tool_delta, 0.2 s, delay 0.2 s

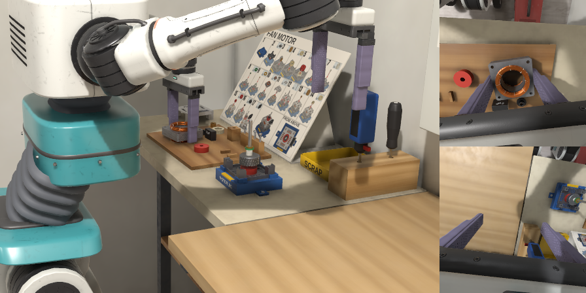R 230 318 1290, 0 100 0, -42 0 91, 128. L -85 549 1764, 0 100 0, -58 0 81, 80. Base. Camera 575, 1 31 95, 100 -2 0

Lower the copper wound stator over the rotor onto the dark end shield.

L501499491500500500490 B500500500
